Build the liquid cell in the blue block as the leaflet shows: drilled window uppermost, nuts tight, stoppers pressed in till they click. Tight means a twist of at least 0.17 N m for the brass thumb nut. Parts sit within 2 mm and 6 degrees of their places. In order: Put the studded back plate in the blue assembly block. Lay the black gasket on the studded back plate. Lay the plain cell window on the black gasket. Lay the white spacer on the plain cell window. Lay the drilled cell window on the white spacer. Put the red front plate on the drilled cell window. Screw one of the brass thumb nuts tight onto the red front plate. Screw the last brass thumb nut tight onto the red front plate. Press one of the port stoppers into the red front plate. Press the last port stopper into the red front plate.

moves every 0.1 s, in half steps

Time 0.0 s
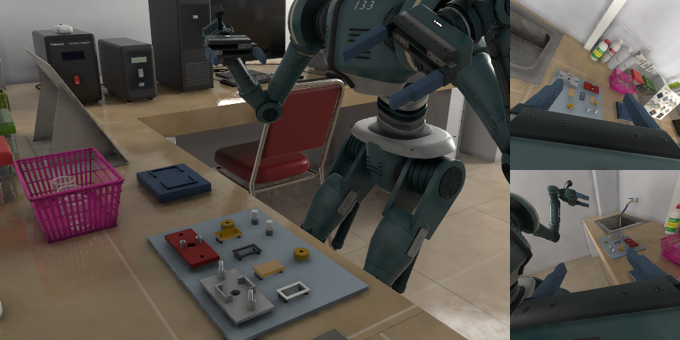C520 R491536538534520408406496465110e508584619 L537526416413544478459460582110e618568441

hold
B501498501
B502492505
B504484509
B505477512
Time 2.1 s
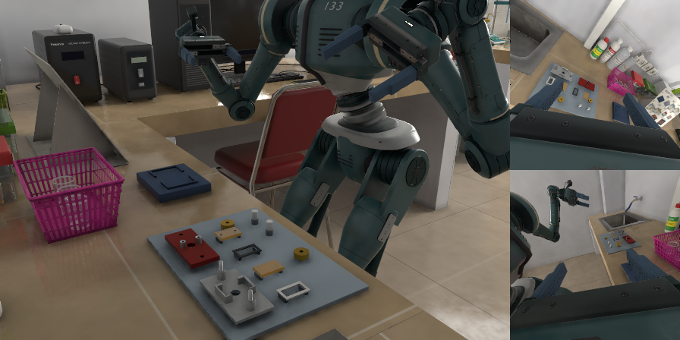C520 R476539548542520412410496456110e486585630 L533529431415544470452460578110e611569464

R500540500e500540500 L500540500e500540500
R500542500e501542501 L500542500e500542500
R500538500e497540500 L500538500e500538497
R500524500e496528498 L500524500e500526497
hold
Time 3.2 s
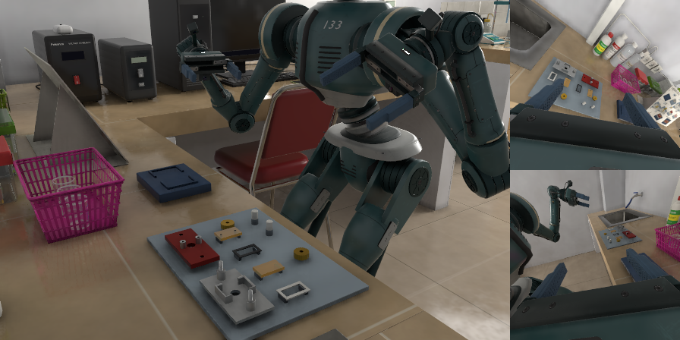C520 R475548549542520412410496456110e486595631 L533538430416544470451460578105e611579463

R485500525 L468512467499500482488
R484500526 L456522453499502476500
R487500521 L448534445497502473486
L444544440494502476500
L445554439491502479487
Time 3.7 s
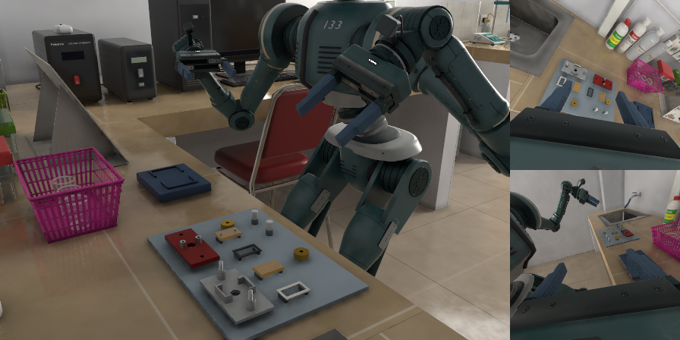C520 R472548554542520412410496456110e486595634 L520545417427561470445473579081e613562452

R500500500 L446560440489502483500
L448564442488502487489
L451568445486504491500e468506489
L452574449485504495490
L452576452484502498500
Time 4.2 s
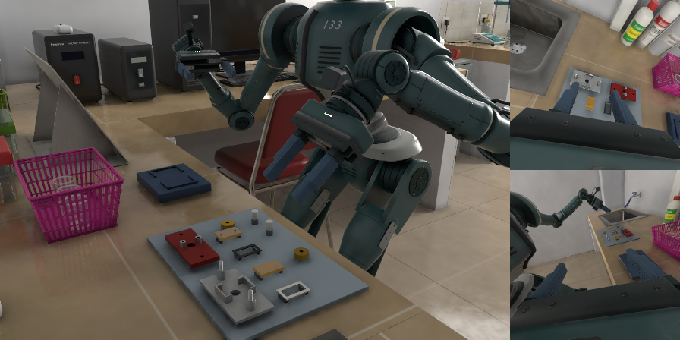C520 R472548554542520412410496456110e486595634 L506564402433566465446489583053e606558447

L455574455486502500494
L461570462486502502500
L468560469486500502497
L477544478490500501500
L483528485494500503500
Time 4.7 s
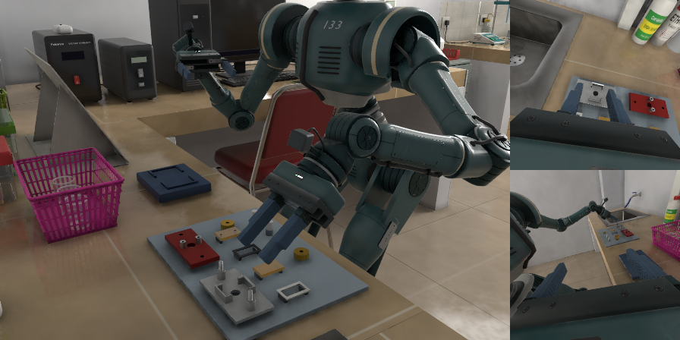C520 R472548554542520412410496456110e486595634 L496581392433561458446499584044e598567449

hold
hold
hold
L500502500
hold
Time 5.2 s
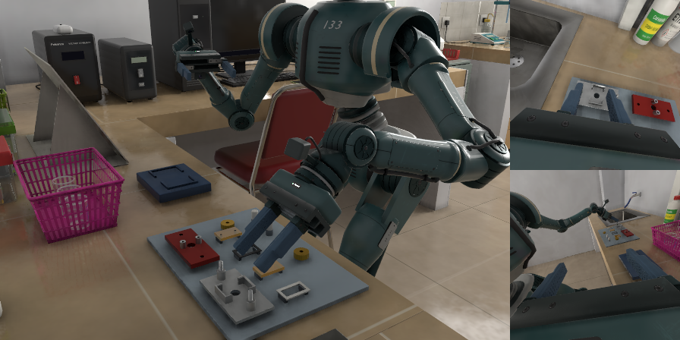C520 R472548554542520412410496456110e486595634 L496583391432560457446500584044e597568449

hold
hold
L494516508500502500500
L488534514500504500500
L491542511500504500500
L496542507
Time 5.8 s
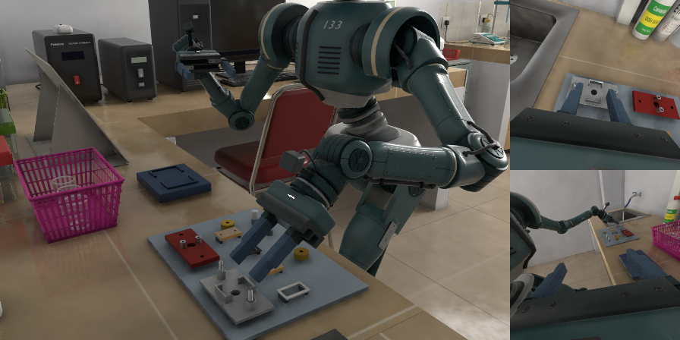C520 R472548554542520412410496456110e486595634 L494589393432560459448500585044e597570450

L497534503
L499522501
L500512500
hold
hold
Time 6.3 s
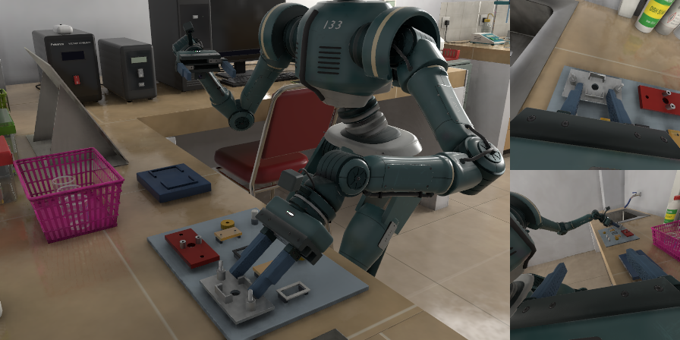C520 R472548554542520412410496456110e486595634 L494594394431560459448500586044e596572452

L500500500500500500478
hold
hold
hold
hold
hold
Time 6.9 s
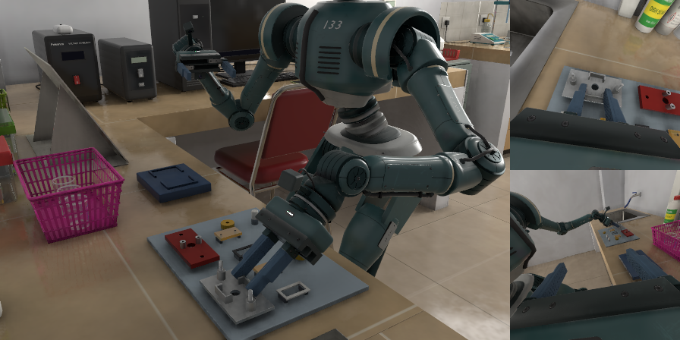C520 R472548554542520412410496456110e486595634 L494594394431560459448500586032e596572452

L500478503
L498456507
L489436527
L482432550
L474454574
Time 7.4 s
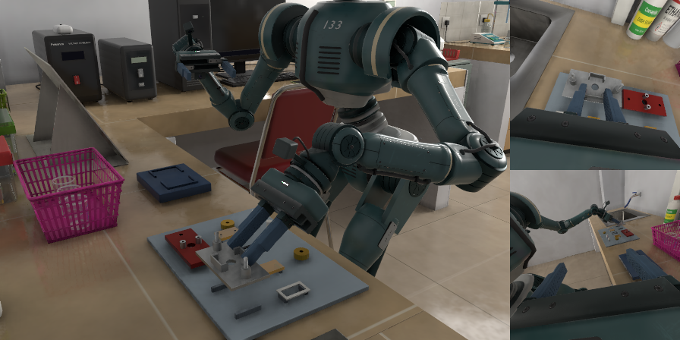C520 R472548554542520412410497456110e486595634 L492583400432560459448500585032e596570450

L466482592
L460496601
L460498601
L462498602
L463498601
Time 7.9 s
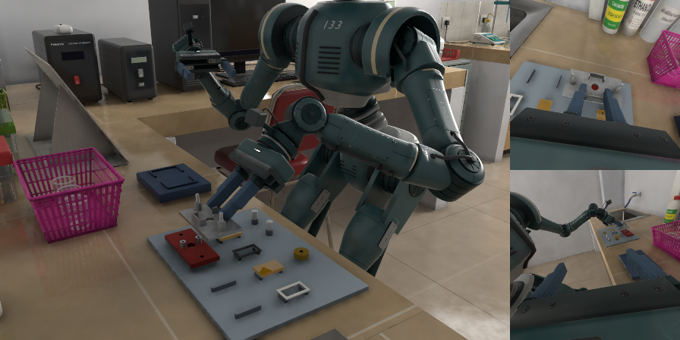C520 R472548554542520412410497456110e486595634 L481581427432560459448500585032e588577454

L463498604
L463500601
L463500598e449518518
L465498594e457470478
L466496592e453426445
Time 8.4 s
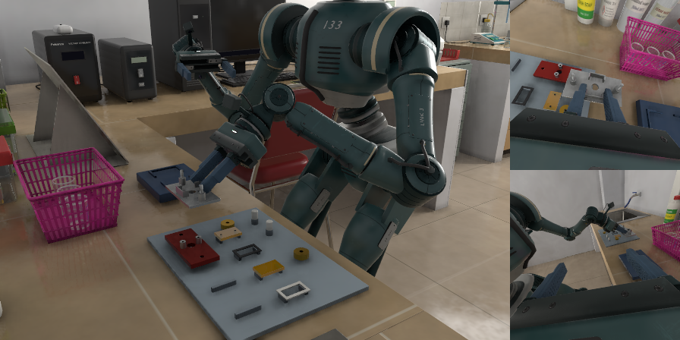C520 R472548554542520412410496456110e486594634 L471580454432560459448500585032e573580457

L468500591e439414447
L468502594501500501500e424424470
L466500595e414438493
L465498597e406454514
L465498599e404468533
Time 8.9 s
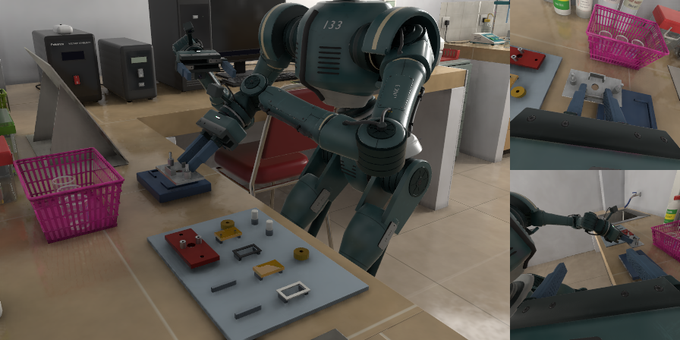C520 R472548554542520412410496456110e486595634 L461580481431560459448499585032e551561451

L466506595e414476540
L468514585e424480545
L477522560e448486533
L489528532e473488518
L497522511e490490504
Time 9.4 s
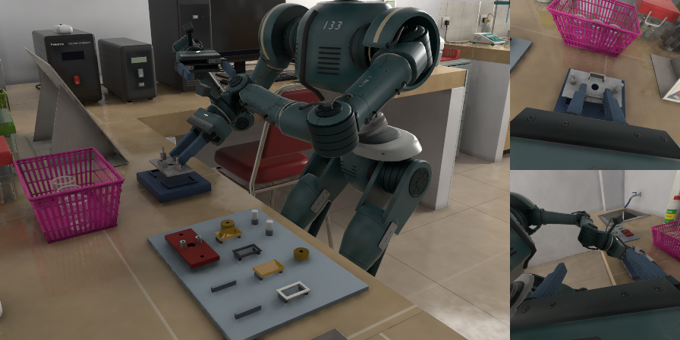C520 R472548554542520412410497456110e485595634 L454586501431560459448499586032e534556460

hold
hold
L500498500499500501500
hold
hold
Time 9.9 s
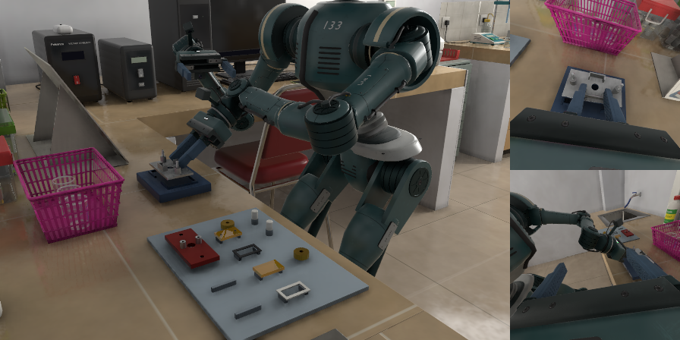C520 R472548554542520412410497456110e485595634 L454587501431560459448499586032e533556460

hold
L503510506e499498501
L505522509e494494503
L503524506e494492500
L500518500e497494500
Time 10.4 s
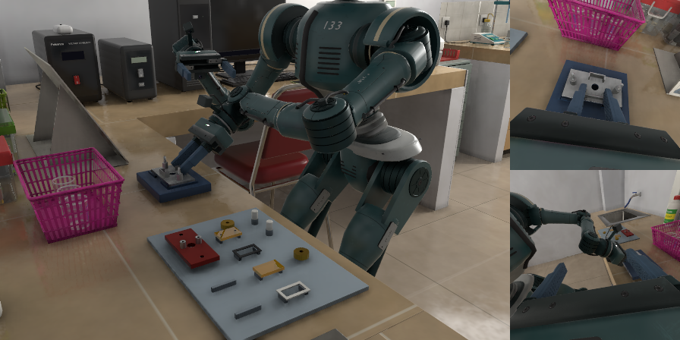C520 R472548554542520412410497456110e485595634 L454591502431560459448499586032e533555460

L500508500e499494499
hold
hold
hold
L500504500500500497510
hold
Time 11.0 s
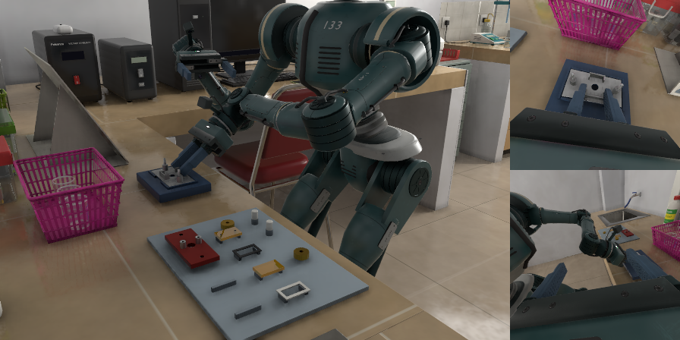C520 R472548554542520412410496456110e486595634 L454592502431560459448500586036e532554460

hold
hold
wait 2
L500482500e495476494
L503460497e492454488
L509444480e501434477
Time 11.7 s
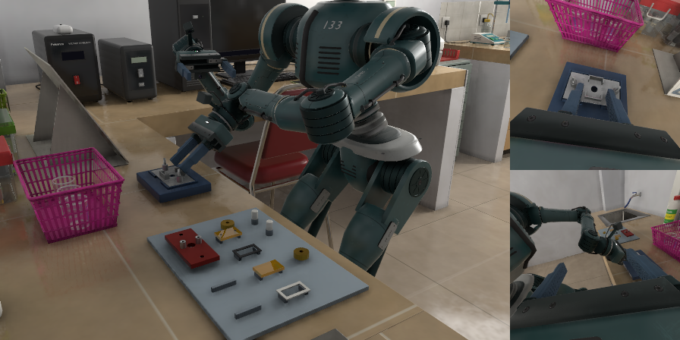C520 R472548554542520412410496456110e486595634 L454588502431560459449500586042e531549459

L518444458e522436462
L532460434501500499500e554456446
L539482419503500497497e575478443
L542496411503500497500e588486444
L544500409503500497500e592484452
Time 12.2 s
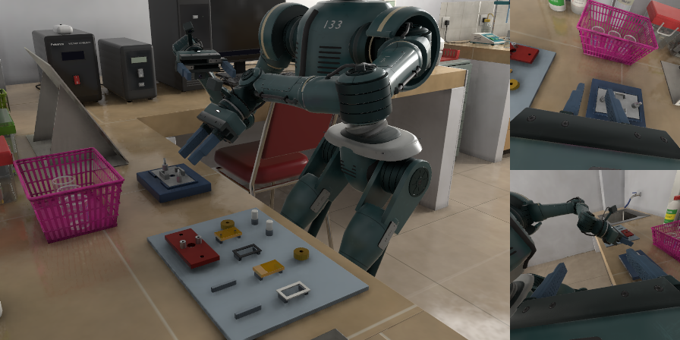C520 R472548554542520412410496456110e486595634 L462579486432561460449499586039e547538446

L544500409502500496500
L544500409502500496500
L545502411
L544502409501498499500
L544500409503498497500e589482490
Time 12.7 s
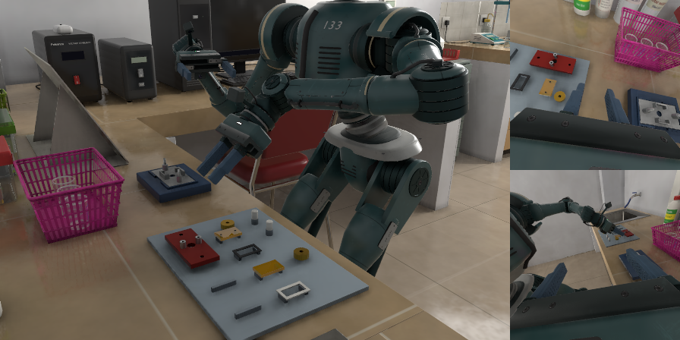C520 R472548554542520412410496456110e485595634 L476580458434564461448499586039e574535438

L542500411502500496497
L543500412502500496500
L544502409
L542504411501500499500
L542510413503500497500
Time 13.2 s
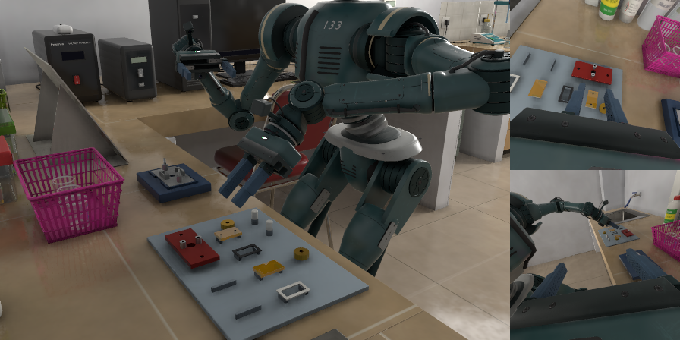C520 R472548554542520412410496456110e486595634 L488580433436567462449499586036e596532438

L536526430
L525544448
L514546471
L506536489
L501520499
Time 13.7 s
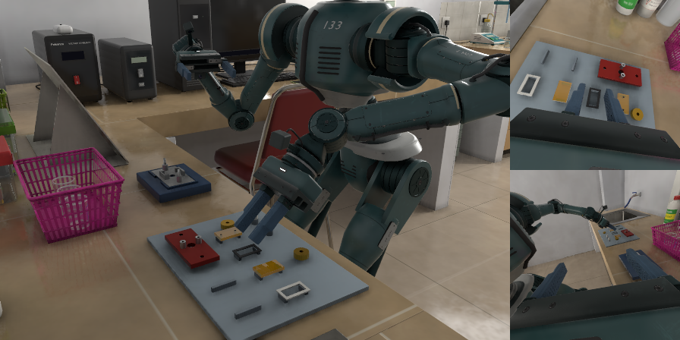C520 R472548554542520412410496456110e486595634 L494590421436567463449499586036e602534440

hold
L500500500
hold
hold
L494512503500500497500e489498497
L490524504e479500495
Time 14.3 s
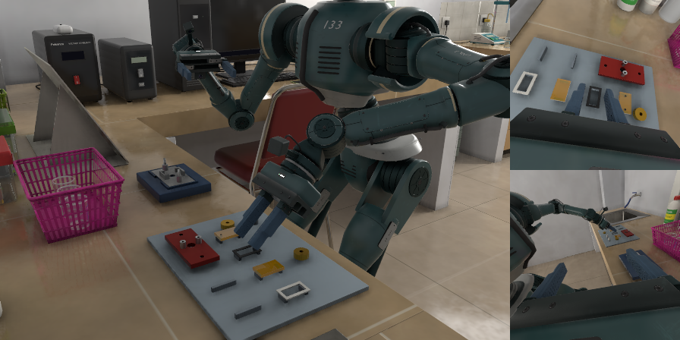C520 R472548554542520412410496456110e486595634 L493592421437568463449500586036e601534440

L491524503
L497518500
L501510501
hold
L500500500
L500500500500500500487
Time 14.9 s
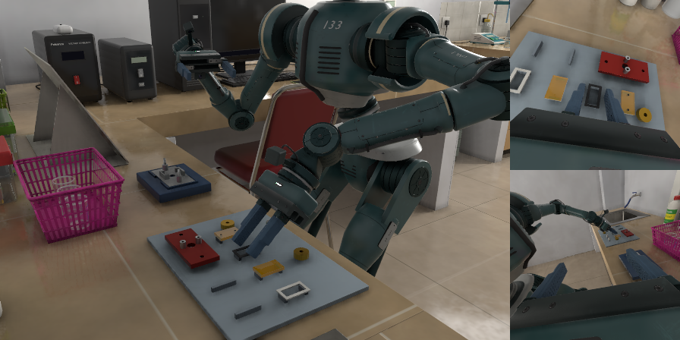C520 R472548554542520412410496456110e486595634 L492596422437568463448500586036e599535439

hold
hold
hold
hold
hold
L499478501
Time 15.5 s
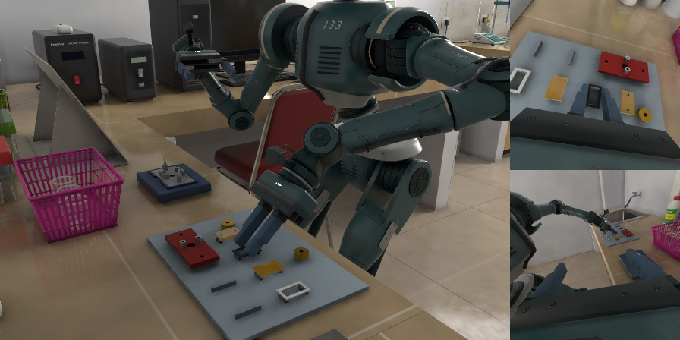C520 R472548554542520412410496456110e486595634 L492595422437568463448500586026e599535439

L496454504
L491436517
L482428533
L469444560
L454470582e441494490
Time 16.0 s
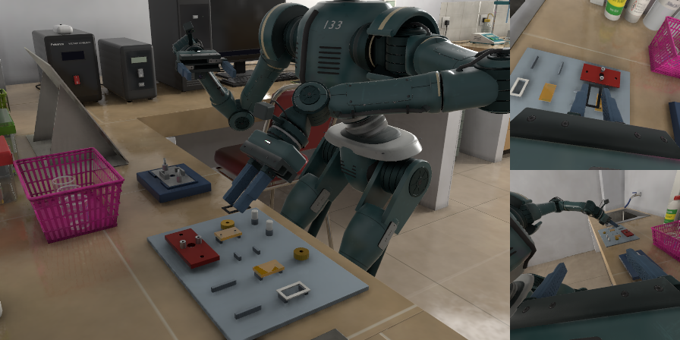C520 R472548554542520412410496456110e486595634 L487579432437568463449500586026e597532438

L449488592e425496491
L449496595e420500494
L449502595
L446500595
L448500596
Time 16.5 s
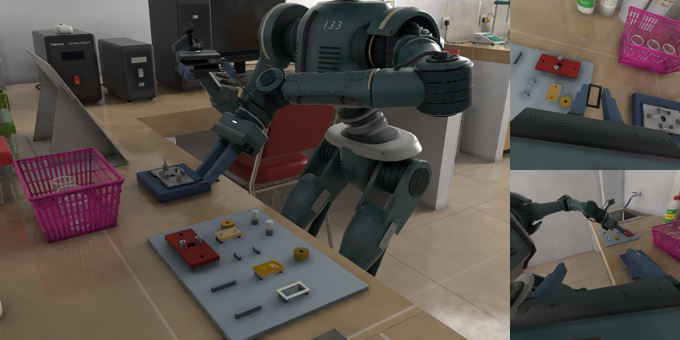C520 R472548554542520412410497456110e486595634 L472578459437568463448500586026e573533438

L449500595e398504523
L449500595e399504530
L449500595499502501500e401508538
L449500598e402510548
Re501500499 L451500593e408506554
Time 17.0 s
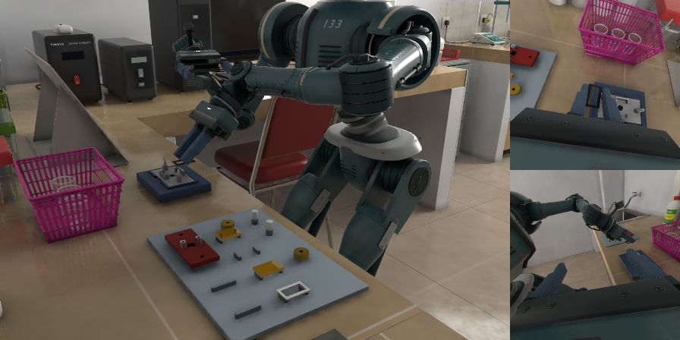C520 R472547554542520412410496456110e486594634 L458578485437568463449500586026e545535447

L454508588e415508558
L460518574e433512552
L475526549
L488532525
L494520508
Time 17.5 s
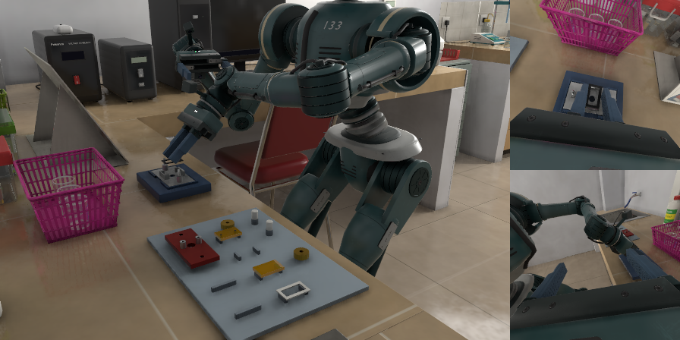C520 R472548554542520412410496456110e485595633 L451585500437568463449500586026e529538458

L499506501
hold
hold
hold
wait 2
L499514499500498500500
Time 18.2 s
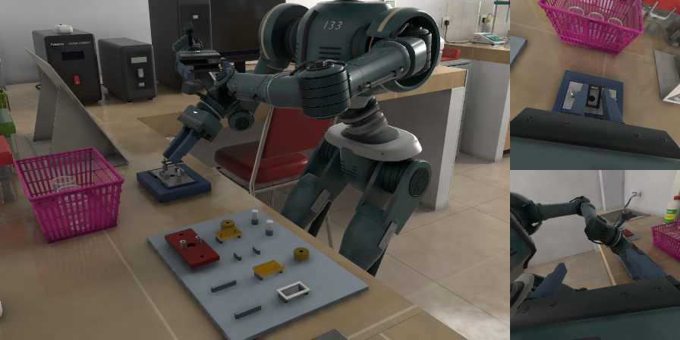C520 R472548554542520412410496456110e485595633 L450585500437568463449499586026e529539459

L497526500
L497526500
L499522499
L501522499
L500520500
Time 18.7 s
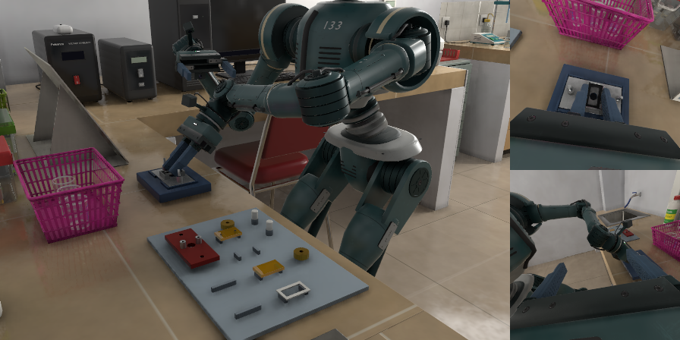C520 R472548554542520412410496456110e485595633 L450592500437568462448500586026e529543459

L500510500
hold
L500502500
hold
L500502500501500499510
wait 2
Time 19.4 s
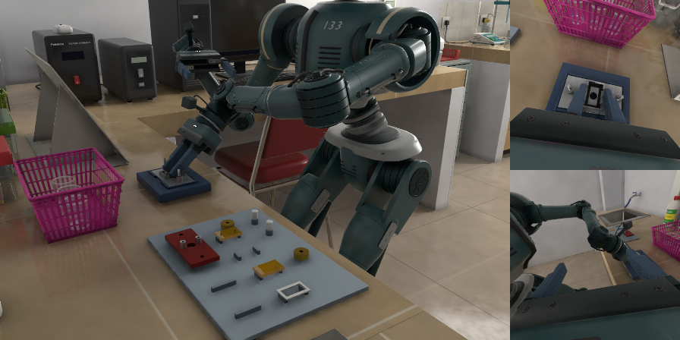C520 R472548554542520412410496456110e485595633 L450592500437568463448499586036e529543460

hold
hold
hold
L500482500
L502462496
L513450476
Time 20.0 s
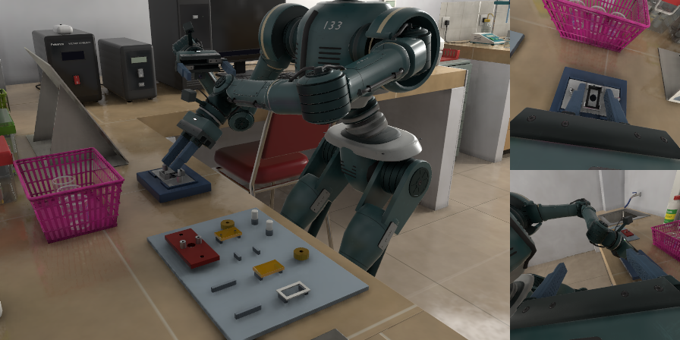C520 R472548554542520412410497456110e485595633 L451587499437568463448499586036e529541459

L525448454
L537466432e558474451
L546486418499500501500e575482446
L549496412e585486447
L549500412
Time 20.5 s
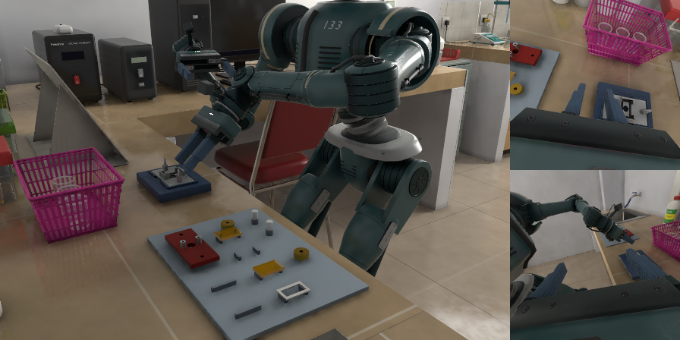C520 R472548554542520412410496456110e486595633 L462581478437568462448499586036e547535446

L549502412500500500500
L549502412
L549500412
L549500412499500501500e594488483
L551500411e597486489
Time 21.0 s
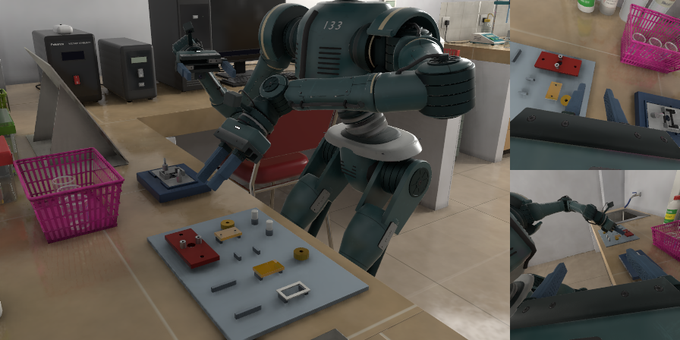C520 R472548554542520412410497456110e485595633 L476581453436567462449500586036e574534438

L549500412e592492496
L548500411e586492501
L549500412501500501500e583492507
L549500412e576494511
L549500412499500501500e566494512
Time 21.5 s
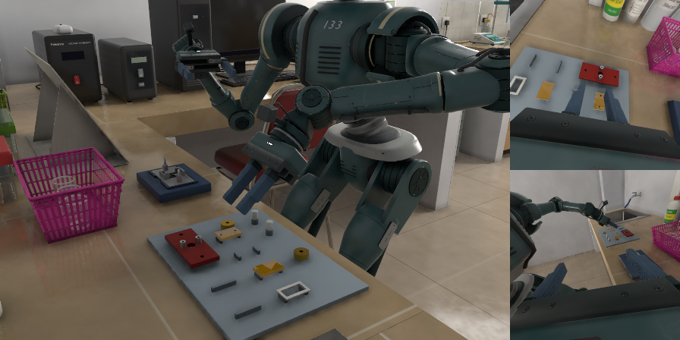C520 R472548554542520412410496456110e486595633 L490581428435566462449499586036e598531439

L549500412
L548504414
L540518426
L533532441499500501500
L519538465
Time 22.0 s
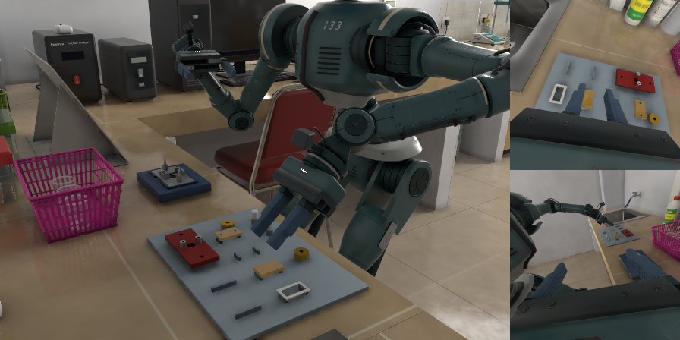C520 R472548554542520412410496456110e485595633 L501586409435565462449499586036e609531442

L509534486
L503522497
hold
hold
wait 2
L497514500
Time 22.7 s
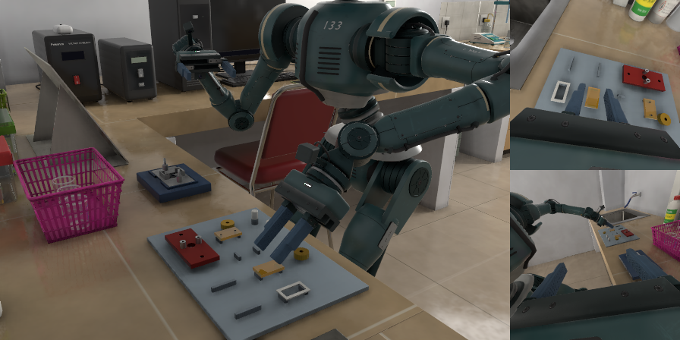C520 R472548554542520412410496456110e485595633 L501590408435565462449499586036e609532442

L494528500
L496528498500500497500
L497520500
L500510500500500500500
hold
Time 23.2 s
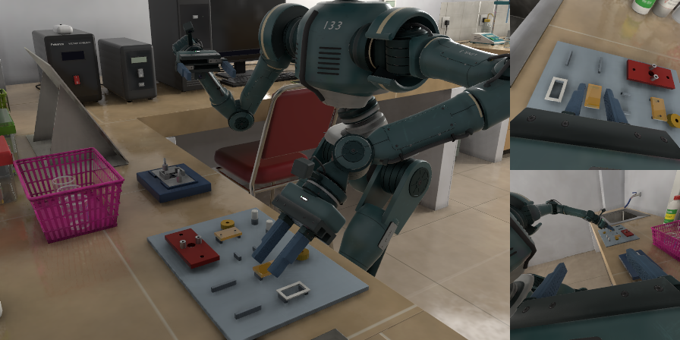C520 R472548554542520412410496456110e485595633 L500595408435566462449500586036e606533441

hold
L500500500500500500487
hold
hold
hold
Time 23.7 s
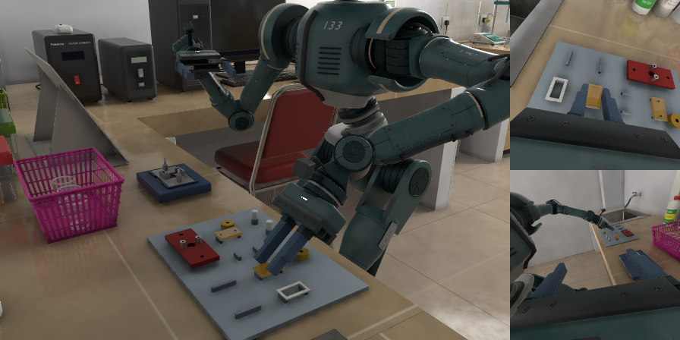C520 R472548554542520412410496456110e485595633 L501595408435566462449500586025e607533441

hold
L500500500500500500497
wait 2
L499482501
L498460504
L492438515
L482432531
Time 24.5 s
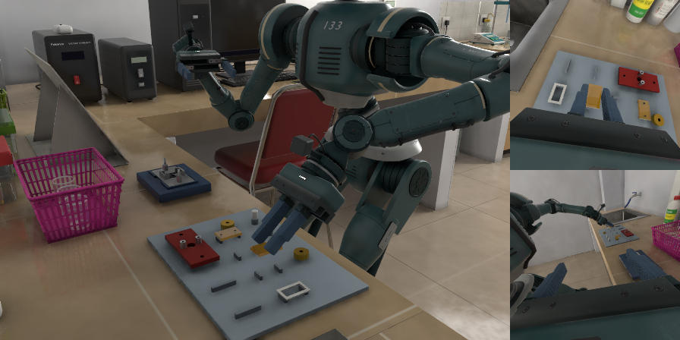C520 R472548554542520412410496456110e485595633 L499585410435566462449500586025e608532442

L469448554
L457468577e469492488
L452486586e451492486
L451496588
L452500589
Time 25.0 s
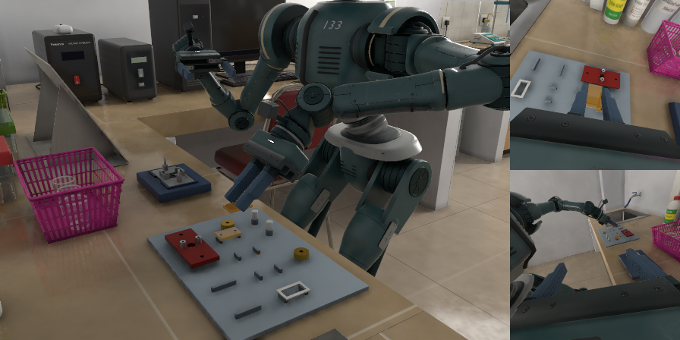C520 R472548554542520412410496456110e486595633 L487579432435566461449500586025e598531439

L451500591
L449500589
L451502588
L452500589e408506504
L452500589e406498509
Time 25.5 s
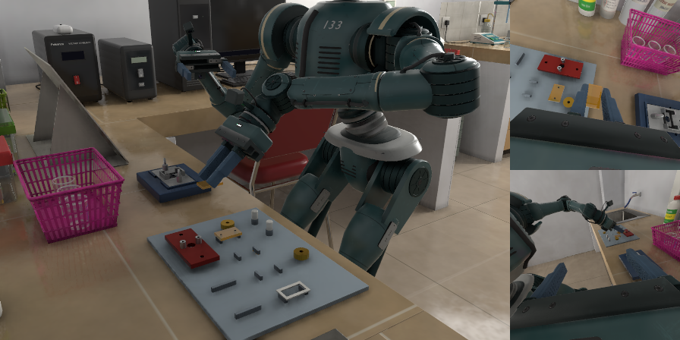C520 R472548554542520412410496456110e486595633 L474579457435566462449500586025e575533437

L451500588
L451498588
L452500589
L452500589e407508538
L451500591e405504548
